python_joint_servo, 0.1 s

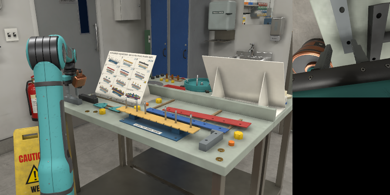R joints -37 10 93 0 77 139, 616 414 59, 0 -1 -100, 98 -21 0, 46. Base. Camera -461 -635 477, 85 44 -30, 46 -89 -3
arm.servo_j([-0.642, 0.171, 1.632, -0.007, 1.337, 2.424])
arm.gripper.move(0.046)
base.move(0.000, 0.000, 0.000)

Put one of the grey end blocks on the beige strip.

arm.servo_j([-0.652, 0.220, 1.575, -0.001, 1.340, 2.427])
